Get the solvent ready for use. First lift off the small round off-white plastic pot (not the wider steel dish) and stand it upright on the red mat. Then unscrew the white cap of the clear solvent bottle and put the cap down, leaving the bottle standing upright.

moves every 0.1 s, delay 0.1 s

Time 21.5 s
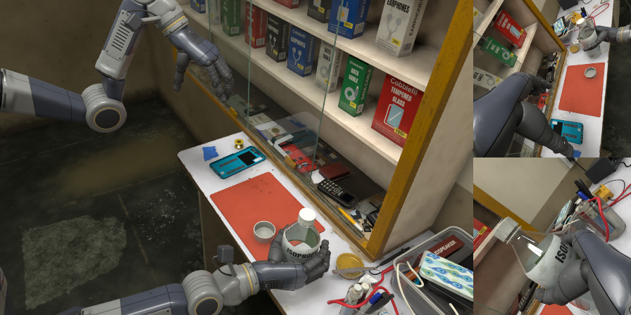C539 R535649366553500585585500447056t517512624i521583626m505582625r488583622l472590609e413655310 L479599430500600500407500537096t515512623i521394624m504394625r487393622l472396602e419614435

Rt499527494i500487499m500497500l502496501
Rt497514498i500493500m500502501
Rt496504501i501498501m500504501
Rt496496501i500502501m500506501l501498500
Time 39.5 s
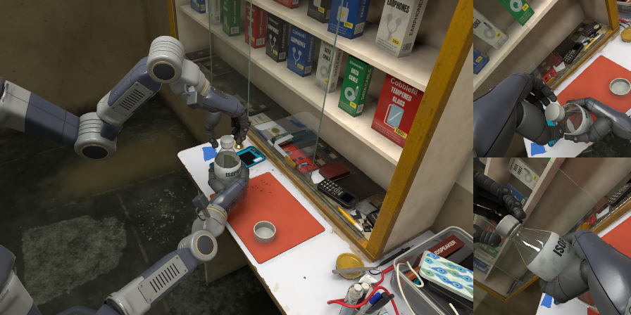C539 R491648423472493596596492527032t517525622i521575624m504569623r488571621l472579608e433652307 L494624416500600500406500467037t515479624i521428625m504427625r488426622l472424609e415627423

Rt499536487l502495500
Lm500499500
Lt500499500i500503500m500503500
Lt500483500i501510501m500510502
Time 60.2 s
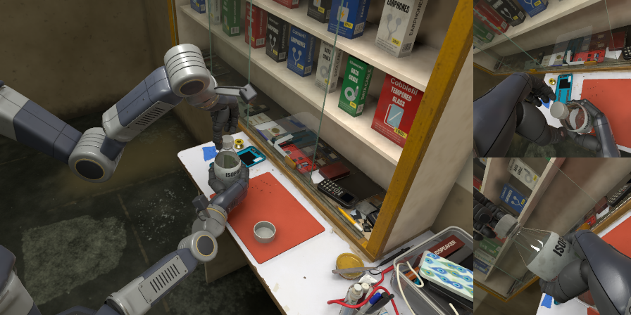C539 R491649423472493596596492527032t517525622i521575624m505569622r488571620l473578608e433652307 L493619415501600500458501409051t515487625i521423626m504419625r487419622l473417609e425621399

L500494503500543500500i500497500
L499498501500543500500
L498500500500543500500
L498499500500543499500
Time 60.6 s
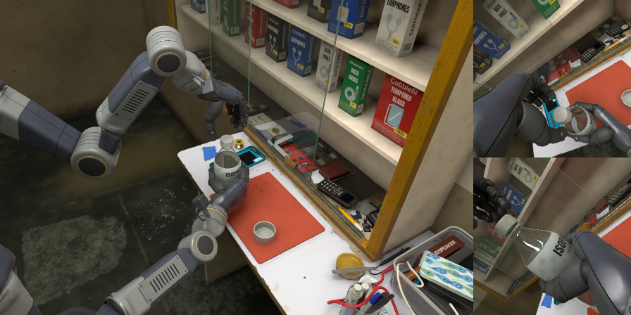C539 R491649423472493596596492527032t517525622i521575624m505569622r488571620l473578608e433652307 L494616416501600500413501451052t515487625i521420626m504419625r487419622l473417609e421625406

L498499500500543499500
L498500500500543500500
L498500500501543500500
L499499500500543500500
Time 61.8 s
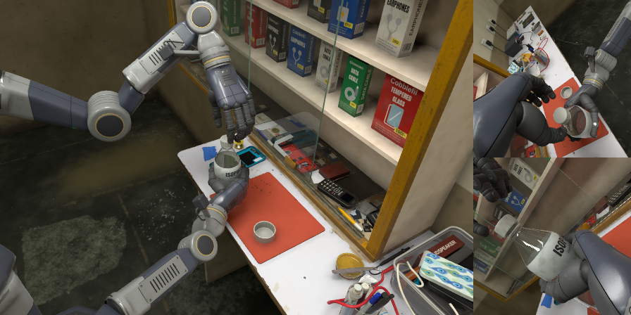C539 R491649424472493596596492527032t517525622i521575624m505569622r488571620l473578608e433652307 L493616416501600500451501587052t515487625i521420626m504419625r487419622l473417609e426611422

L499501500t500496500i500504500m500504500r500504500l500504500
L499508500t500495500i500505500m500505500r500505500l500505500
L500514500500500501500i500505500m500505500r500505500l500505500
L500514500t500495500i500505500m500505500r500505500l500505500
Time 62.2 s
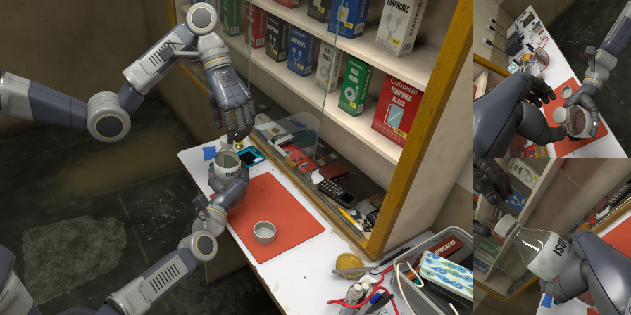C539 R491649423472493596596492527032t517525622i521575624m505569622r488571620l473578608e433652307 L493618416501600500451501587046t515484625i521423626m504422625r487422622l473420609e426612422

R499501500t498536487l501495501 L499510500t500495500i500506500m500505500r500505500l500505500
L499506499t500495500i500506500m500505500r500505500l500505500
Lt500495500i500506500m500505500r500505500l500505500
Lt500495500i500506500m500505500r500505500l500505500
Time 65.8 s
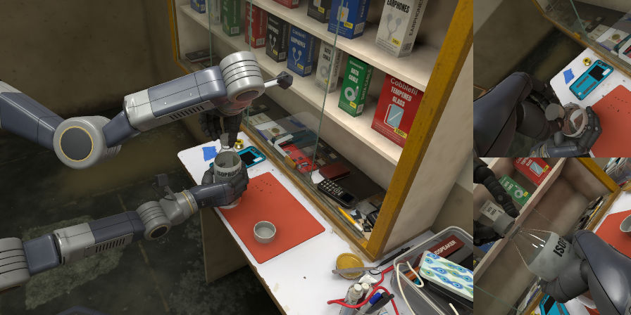C539 R496648424535494593593492464032t516525622i520575624m505569622r488571620l473579608e391642343 L494621417501600500539500408022t516472624i522435626m504434625r487441622l472439609e432598380

L499488500e501489496
L499487500e502489498
L499491500e501492499
hold
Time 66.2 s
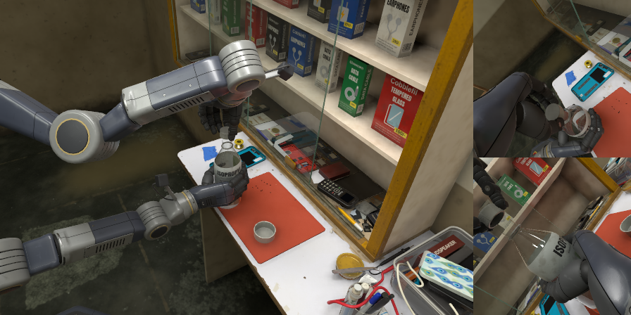C539 R496648424535494593593492464032t516525622i520575624m505569622r488571620l473579608e391642343 L494616417501600500538500408022t517472624i521435626m504434625r487441622l472439609e432593379

hold
L499500500
hold
L496500506500504500500
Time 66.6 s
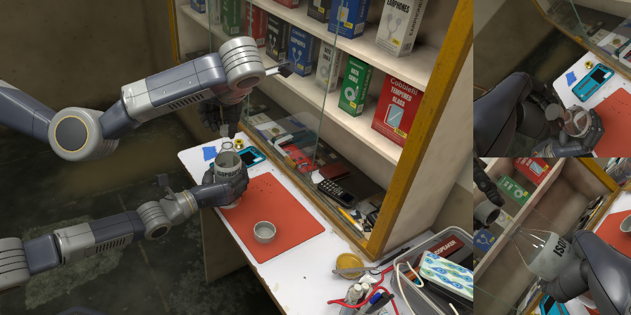C539 R496648424535494593593493465032t516525622i520575624m505569622r488571620l473579608e391642343 L494615417501600500538500408022t517472624i521435626m504434625r487441622l472439609e432592378

L491500513500510500500
L486501519500515500500e490523488
L482502524500519500500e488526488
R499495497500501499500e497497504 L478502529500523500500e488529494
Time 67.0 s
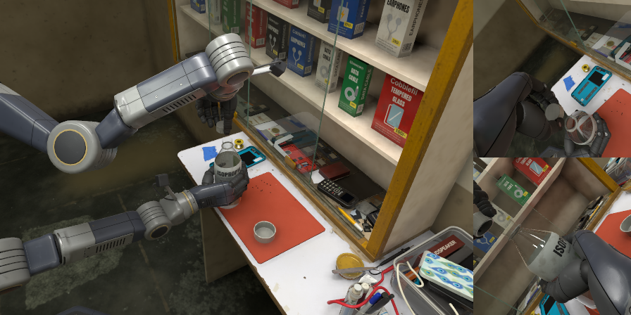C539 R496648424535494593593493465032t516525622i520575624m505569622r488571620l473579608e391642343 L492615421501600500529500404022t517472624i521435626m504434625r487441622l472439609e430599376

R500487494t501536487i501480496e493495505 L477502533500525500500t501478493
R502477489501501499500e493496502 L476503533500525500500
R504474483e493498498 L476504531501525500500
R509477475500502500500e497502494 L479509528501524500500
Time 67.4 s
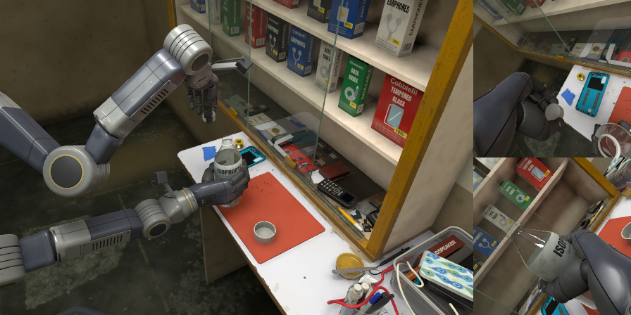C539 R497644421536493593593492463032t516524622i522574624m505569622r488571620l473580608e388641344 L482617436501600499489499401022t516472624i521435626m504434625r487441622l472439609e425611375

R515483468500504500500e502507489 L481515525501522500500
R520490463500504500500e508511486 L484522522501519500500
R523496460500503500500e513514481 L486528519501517500500e488524513
R524499458500504500500e517516476 L489535515500515500500e483527513
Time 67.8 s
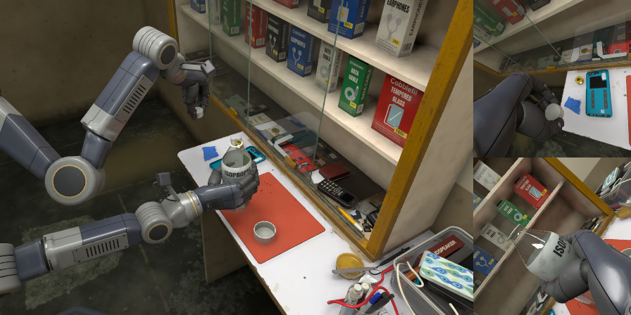C539 R503636408540493591591492459032t516524622i522574624m505569622r488571620l473580608e389643340 L474624447501600500457500410022t516472624i521435626m504434625r487441622l472439609e421620378

R524499458501504500500 L491541511500513500500
R523499459501504499500 L492544508500511500500
R524499459500504500500 L494545506500510500500
R524499459500504500500 L495543506500509500500
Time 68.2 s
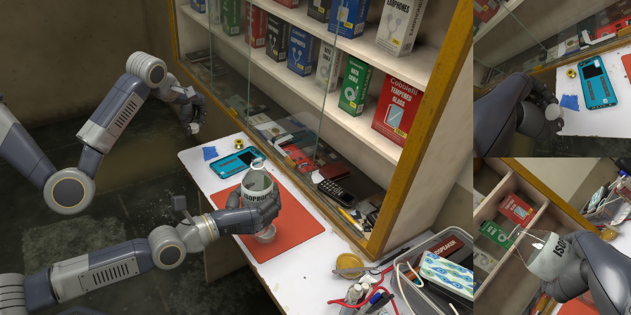C539 R514636389545493589589492454032t516524622i522574624m505569622r488571620l473580608e396650328 L470642453500600500439500421022t516472624i521435626m504434625r487441622l472439609e412632383

R524500460500504500500 L495540505500507500500
R523505466500504500500 L496535503500505500500
R522511473500503500500 L497529502500504500500
R520515481500502500500 L498524501e490506500
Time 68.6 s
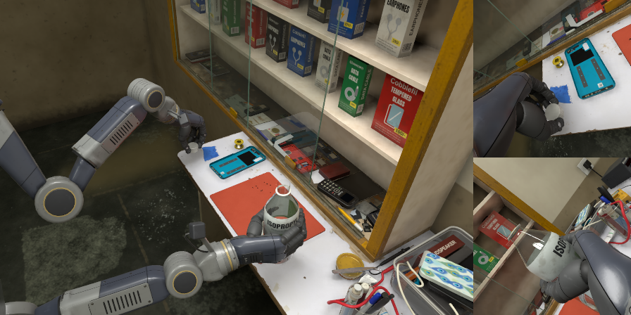C539 R526637372550493586586492449032t516524622i522574624m505569622r488571620l473580608e405654317 L468659455500600500430500428022t516472624i521435626m504434625r487441622l472439609e402641385

R518518486499502500500e510499513 L499520501e492504499
R512517491 L500514500e494504500
R506516496500501500500 L499509500e496503500
R502513498 L499505499e498501500
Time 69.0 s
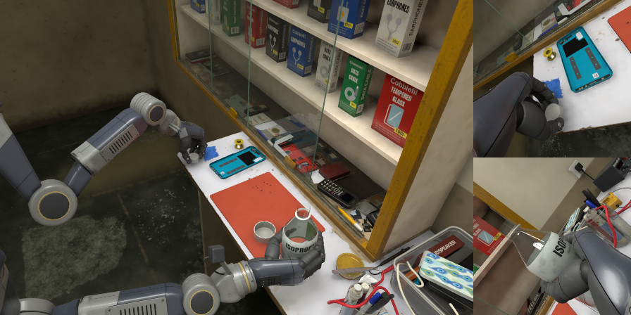C539 R534645366552493585585492447032t516524622i522574624m505569622r488571620l473580608e409654320 L468669456500600500429500429022t516472624i521435626m504434625r487441622l472439609e398643386

R500509499 Lt501479493e499500500
R499505500t502537487i499481497r500497500l500495501 L499500499500501500500
L499500500
hold
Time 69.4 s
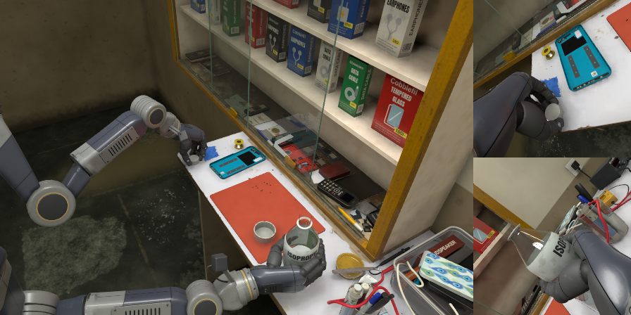C539 R535649365553493585584492447032t516524622i522575624m505569622r488571620l473580608e410653324 L468670456500600500429500430022t516472624i521435626m504434625r487441622l472439609e398644386

Ri499480496r500498500
Rt501533489i499481497m500492496r500499500l500496500 Lt501481494i499514496m500506498
Rt500515496i500491499m500496498l500498500 Lt500491498i500506498m500503499
Rt500499500i501500500m500501500r500500499l500501500 L499501500t500501500i500499500m500499500
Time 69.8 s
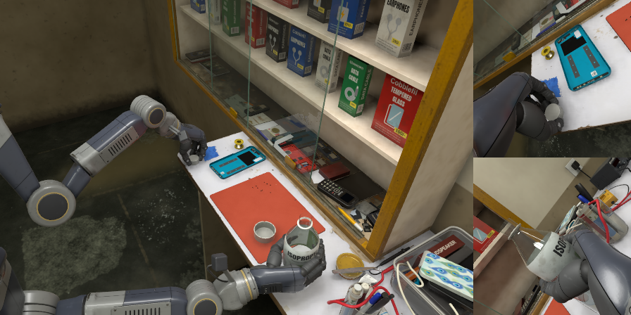C539 R535649365553493585584492447032t517525623i521575624m505569622r488571621l472580609e410653323 L468670456500600500428500430022t515472624i521435626m504434625r487441622l472439609e398644386

Rt500498500i500501500m500501500r500502500l500502500 Lt500502500i500498500m500498500r500498500l500498500
Rt500499500i500502500m500503500r500503500l500502500 Lt501502500i500497500m500497500r500496500l500496500
R499500500t499499500i500503500m500504500r500504500l500502500 Lt501503500i500496500m500496500r500495500l500495500
Rt498491501i500509501m500512501r500512500l500509500 Lt500508500i500489500m500492500r500489500l500488500
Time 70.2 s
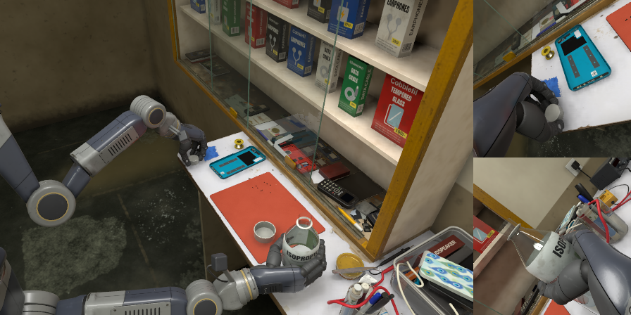C539 R535649365553493585584492447040t518520623i521578625m505571623r488572621l473582608e410653323 L468670456500600500429500430026t515475624i521434625m504432625r487440622l472438609e398644386

Rt497480501i500519500m500523502r500519501l500513499 L499495500t500509500i500489500m500494500r500488500l500488500
Rt497469499i499525499m500527502r500523501l499516495 L499487500t500509500i500489500r500490500l500490500
Rt498471496i499516499m499522500r500521500l500515492 L498478499t500503500i500497500
Rt500487498i500508499m499513500 L496471498t500499500i500502500
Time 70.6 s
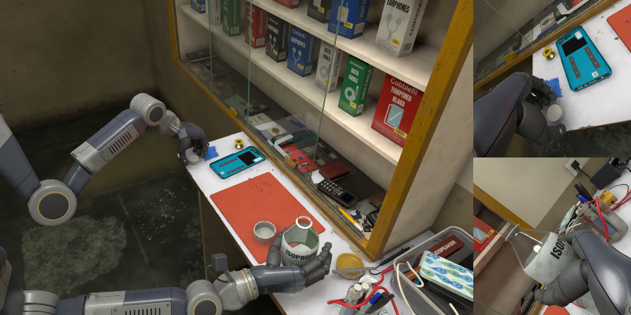C539 R535650366553493585584492447071t516505624i521593625m505589625r488588622l472595607e410653323 L468669456500600500429500430043t515482624i521424625m504425625r487427622l472425609e399643386

Rt500499500r500508500l500506497 L490466498
Rl499502499 L483464496t500498500e511492496
L476466494
L470470493
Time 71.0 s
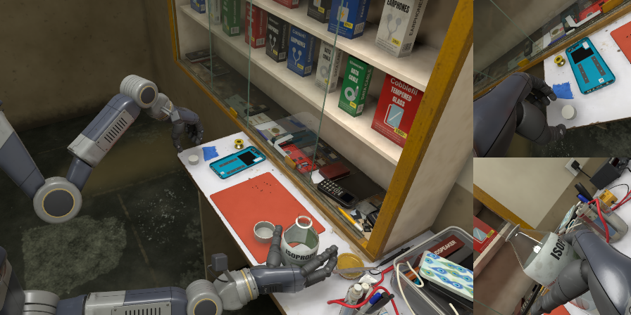C539 R535650366553493585584492447096t515486622i521606624m504607625r488607622l472605602e410653324 L464654455500600500429500430043t515482624i521424625m504425625r487424622l472422609e403640385

Ri500499500 L469474493
L471477494
L475481494
L479484495
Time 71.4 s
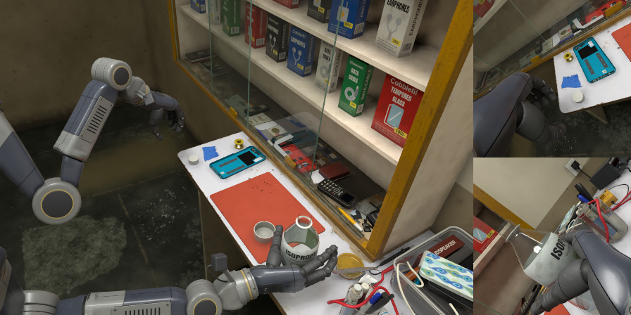C539 R535649366553493585584492447096t515487623i521605624m504607625r488607622l472605602e410653323 L451642452500600500429500430043t515482624i521424625m504425625r487424622l472422609e403640384

L482486496
L485489497
R496500495 L491493498
R491500488
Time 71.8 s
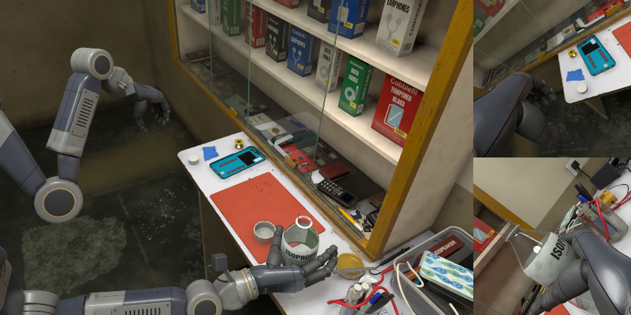C539 R535650366553493585584492447096t515487623i521605624m504607625r488607622l472605602e410653323 L444636450500600500429500430043t515482624i521424625m504425625r487424622l472422609e404639384

R489499485
R490499485e492502483
R491498486e492500489
R491498486e491499497
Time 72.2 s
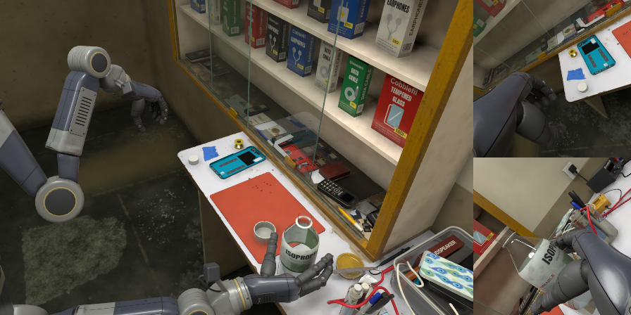C539 R531650361553493585584492447096t515487623i521605624m504607625r488607622l472605602e406654316 L443635450500600500429500430043t515482624i521424625m504425625r487424622l472422609e405639385

R489497482e487498507
R485498473e483496518
R483498465e483493524
R484498463e490493523
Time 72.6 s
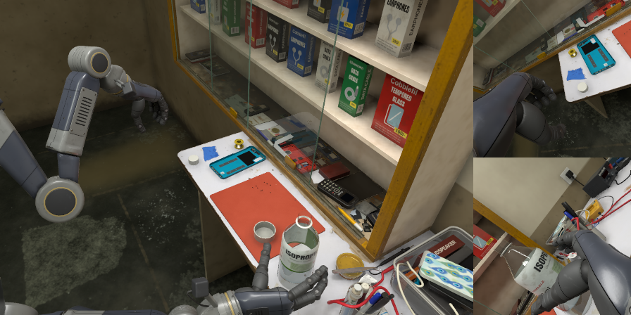C539 R526649351553493585584492447096t515487623i521605624m504607625r488607622l472605602e400653319 L443635450500600500429500430043t515482624i521424625m504425625r487424622l472422609e405639385

R488497465e497495519
R492497469e503498513
R495496473e506499508
R496496478e507500506
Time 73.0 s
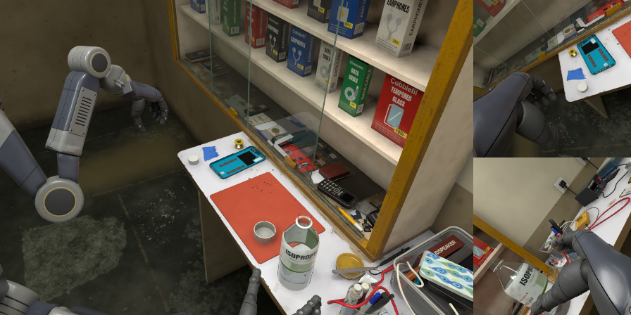C539 R521648336553493585584492447096t515487623i521605624m504607625r488607622l472605602e398650328 L443635450500600500429500430043t515482624i521424625m504425625r487424622l472422609e405639385

R496497484e506500505
R498498491e504500503
hold
hold
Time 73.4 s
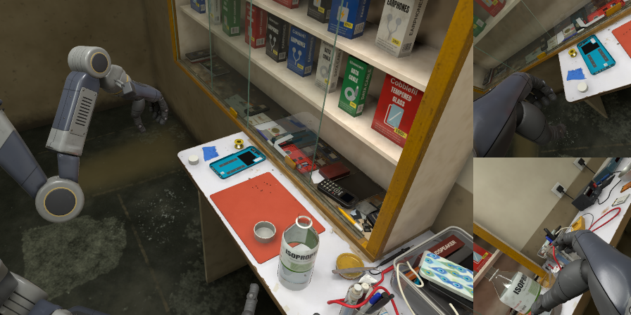C539 R520647329553493585584492447096t515487623i521605624m504607625r488607622l472605602e400650330 L443635450500600500429500430043t515482624i521424625m504425625r487424622l472422609e405639385

hold
hold
hold
hold
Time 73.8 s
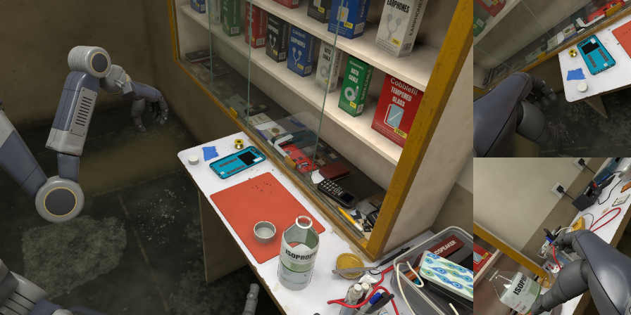C539 R520647329553493585584492447096t515487623i521605624m504607625r488607622l472605602e400650330 L443635450500600500429500430043t515482624i521424625m504425625r487424622l472422609e405639385

hold
hold
hold
hold
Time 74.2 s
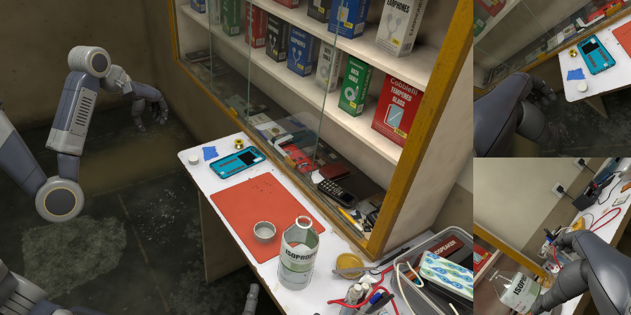C539 R520647329553493585584492447096t515487623i521605624m504607625r488607622l472605602e400650330 L443635450500600500429500430043t515482624i521424625m504425625r487424622l472422609e405639385

done
